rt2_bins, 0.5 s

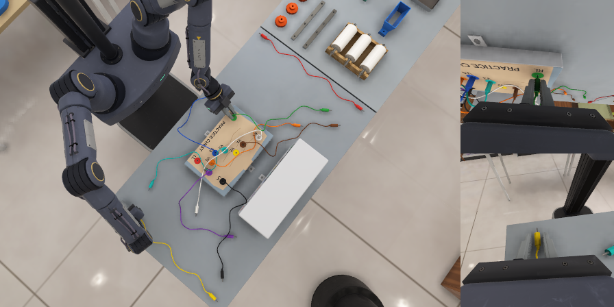R 381 -450 880, -76 6 -64, 8 100 1, 22. L 502 113 929, 64 -1 -77, 2 100 0, 11. Base. Camera 717 -156 2131, -10 12 -99, 78 62 -1

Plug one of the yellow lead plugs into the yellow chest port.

0 128 128 125 127 128 128 255 128 128 114 128 128 128 255 128 128 128
